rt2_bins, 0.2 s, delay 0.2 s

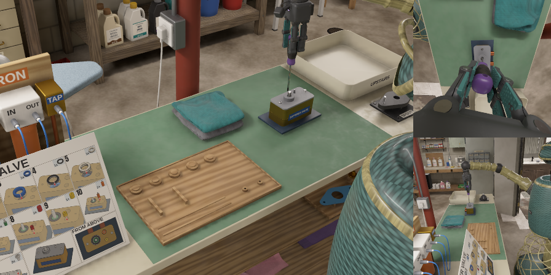R 730 -354 290, -2 -4 -100, 94 -34 0, 31. Base. Camera -243 816 1043, 61 -52 -60, -63 -77 3

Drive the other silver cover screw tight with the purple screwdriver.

0 128 110 127 127 129 199 205 128 128 128
